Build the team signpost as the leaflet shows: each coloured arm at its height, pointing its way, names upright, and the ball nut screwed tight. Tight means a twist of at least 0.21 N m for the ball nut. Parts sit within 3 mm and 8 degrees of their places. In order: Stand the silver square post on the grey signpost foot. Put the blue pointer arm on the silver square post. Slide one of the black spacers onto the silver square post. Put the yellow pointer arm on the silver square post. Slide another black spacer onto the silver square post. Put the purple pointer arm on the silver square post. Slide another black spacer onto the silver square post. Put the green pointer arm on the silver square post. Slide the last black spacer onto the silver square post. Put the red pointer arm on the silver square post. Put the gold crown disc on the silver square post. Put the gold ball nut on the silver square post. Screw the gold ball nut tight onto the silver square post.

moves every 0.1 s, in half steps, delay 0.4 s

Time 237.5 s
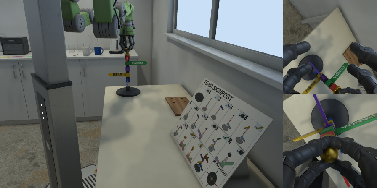C520 R478561624500600500594500466000t519495645i518505645m482505645r482495646e468502546 L478535685557581486568444452055t518536646i518464646m482464647r482536646e418508624

Rm500501500r500499500
R499500497500486500500t500501500r500501500
R499500497500454500500
R499500495500424500500
R499500495500406500500
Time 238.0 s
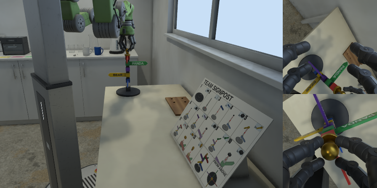C520 R478560624500600500594500466016t518484647i518516647m482516647r482483647e468502546 L478534684557581486568444452055t518536646i518464646m482464647r482536646e418508624

R500498496500398500500
R499498497500396500500
R499500497500396500500
R499500497500394500500
R500500496500394500500
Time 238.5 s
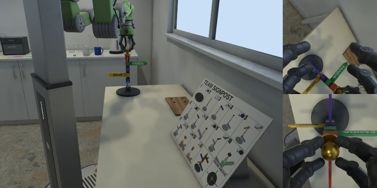C520 R478561624500600500599500515015t518485647i518516647m482515646r482484647e468504547 L478534684557581486568444452055t518536646i518464646m482464647r482536646e418508624

R500498496500394500500
R500498496500396500500
R499498497500396500500
R499498497500394500500
R499498497500394500500
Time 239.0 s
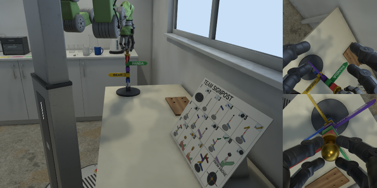C520 R478561624500600500543500591015t518485647i518516647m482515646r482484647e468508547 L478535684557581486568444452055t518536646i518464646m482464647r482536646e418508624

R499500497500396500500
R499498497500396500500
R500498496500394500500
R500498496500394500500
R499498497500396500500
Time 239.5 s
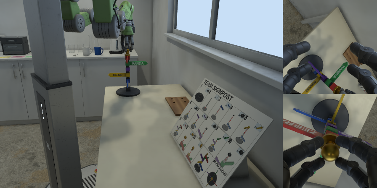C520 R478560624500600500449500586015t518485647i518516647m482515646r482484647e468513548 L478534684557581486568444452055t518536646i518464646m482464647r482536646e418508624

R499498497500396500500
R499498497500394500500
R499500497500394500500e499508506
R499500497500396500500e500500504
R499498495500396500500e499498502
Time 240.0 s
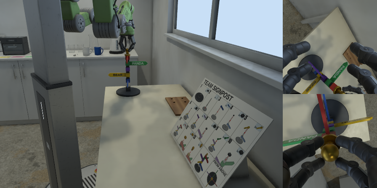C520 R478560624500600500400500505015t518485647i518516647m482515646r482484647e468517549 L478534684557581486568444452055t518536646i518464646m482464647r482536646e418508624

R500498496500394500500e500500500
R500498496500394500500
R499498497500396500500e502500501 Le501502503
R499498497502396501500
R499500497502404501500
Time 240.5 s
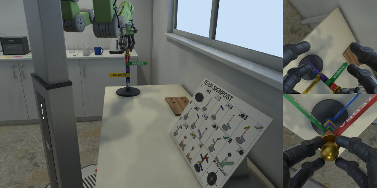C520 R478560624500600499440500420015t518485647i518516647m482515646r482484647e468519550 L478534684557581486568444452055t518536646i518464646m482464647r482536646e418508624

R500500496500424500500
R499496497500450500500
R499496497500478500500
hold
hold
